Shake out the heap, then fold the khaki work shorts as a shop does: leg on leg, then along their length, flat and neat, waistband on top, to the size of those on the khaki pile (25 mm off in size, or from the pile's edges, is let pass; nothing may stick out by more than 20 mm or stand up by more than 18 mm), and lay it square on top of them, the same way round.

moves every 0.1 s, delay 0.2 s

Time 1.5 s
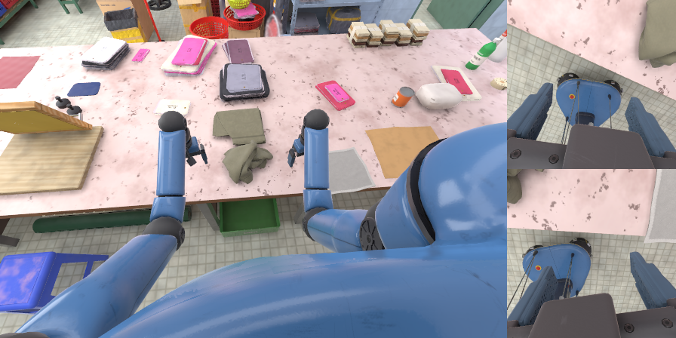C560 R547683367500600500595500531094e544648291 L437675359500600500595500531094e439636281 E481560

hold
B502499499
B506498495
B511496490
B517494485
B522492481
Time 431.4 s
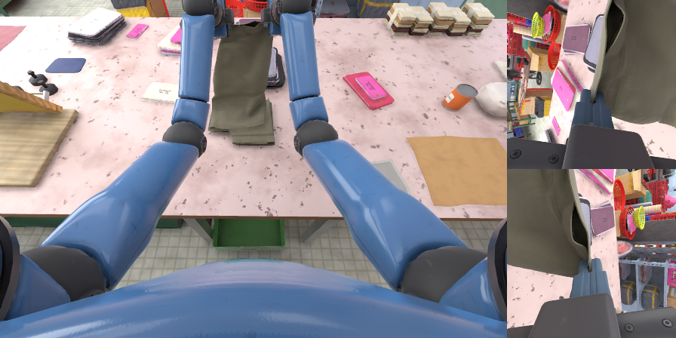C560 R510591441481555582495417555003e534600326 L477593441517557580506581441004e455602327 E500560

R505507507503500501500 L504507506502499500500
R504507506 L504506506503499501500
R504508506502500501500 L504507506
R504508506503500501500 L505507506502500501500
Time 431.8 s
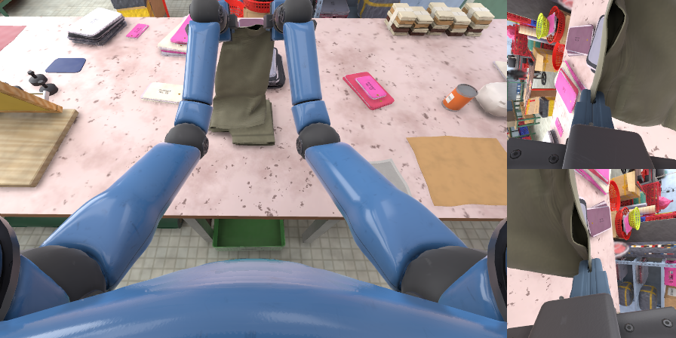C560 R512595444480552583496415552003e535602326 L478596444516555582505583444004e456602327 E500560

R504508506 L505506506502500501500
R505508506502500501500 L504507506502500501500
R505507505 L504507506503500501500
R504508505502500501500 L504506505
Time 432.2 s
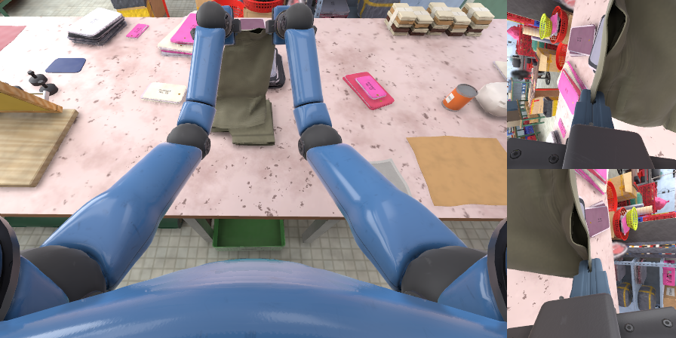C560 R514598447480549585498413549003e537603326 L480600447515553584504584446004e457602327 E500560

R503506504 L503505504502500500500
R502504503502500500500 L502503503
R501502502 L501503501501500501500
R501501500
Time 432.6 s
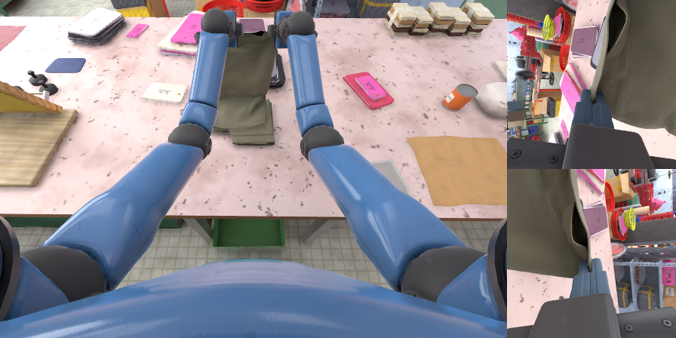C560 R515602450479547586498412548003e538603325 L482602449515551585503585448004e458602327 E500560

L500499500
hold
hold
L500499499
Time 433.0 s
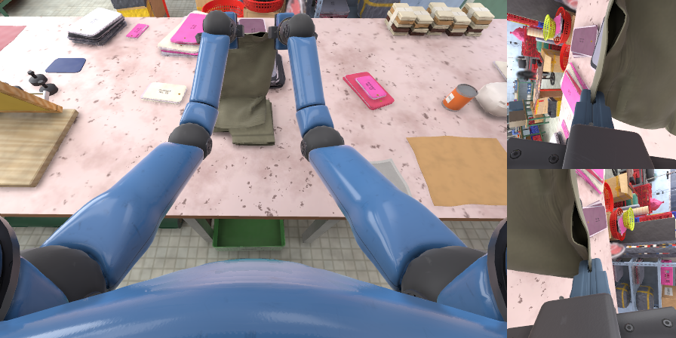C560 R516602450479547586498412547003e538604325 L482603450514551585503586448004e458602327 E500560

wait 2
R501499501 L501500500
R502501502501499501500 L502500502501500500500
R504502503 L504501504502500500500
R505504505502500501500 L505503505502500501500
R506505506 L506503505502500501500
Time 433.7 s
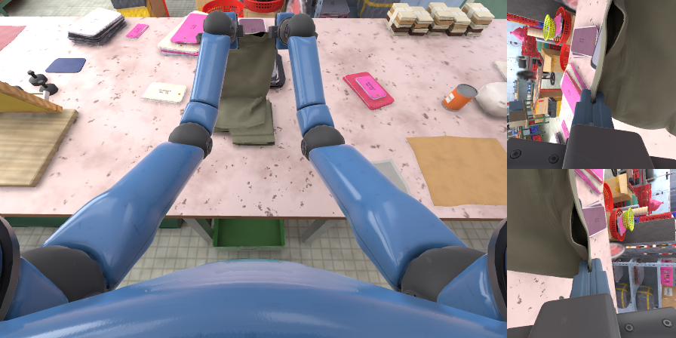C560 R516603451478546586498412547003e539603326 L483603451514550585503586449004e459601327 E500560

R507506506502500501500 L506504506502500501500
R506505506503500501500 L506505506503500501500
R505506506 L506505506503500501500
R504507506502500501500 L505505506502500501500
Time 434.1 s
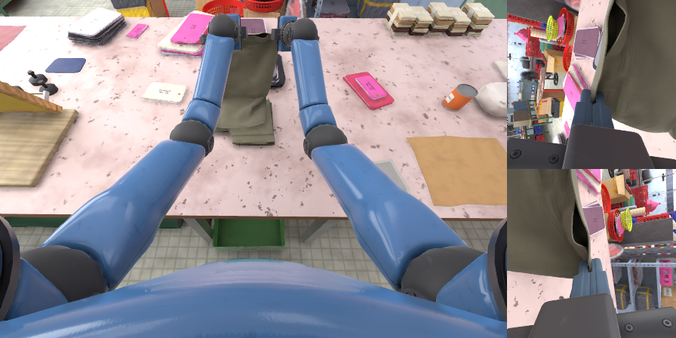C560 R519605453478544587500411545003e540603326 L485605453513549586502587451004e460599327 E500560

R504507506503500501500 L504505506502500501500
R504507506503500501500 L503506505503500501500
R504507505502500501500 L503506505503500501500
R503507505502500501500 L503507506503500501500
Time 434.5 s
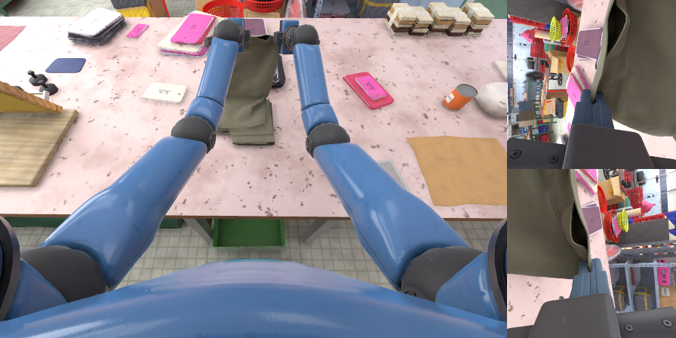C560 R521609456477540589501409541003e542602327 L487608456512546588500589454004e461597328 E500560

R503508505503500501500 L502507506
R502508505503500501500 L502507505503500500500
R502508505503501500500 L502507505503500501500
R501507504503501500500 L502508504503500501500
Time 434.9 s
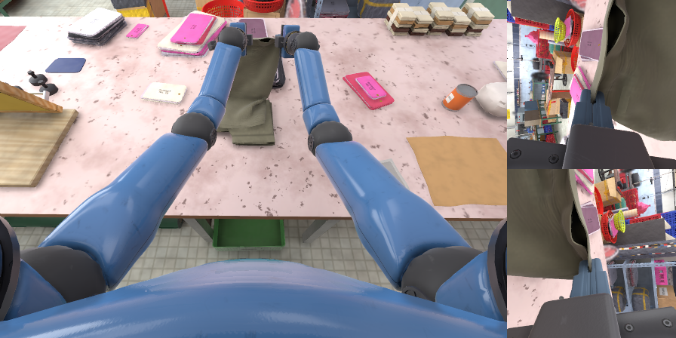C560 R522613459476537590502408538003e543601327 L488612459512543590499590457004e462594329 E500560

R501506503 L501506503
R501505502502500501500 L501504502
R500503501 L501502501501500500500
R500502500
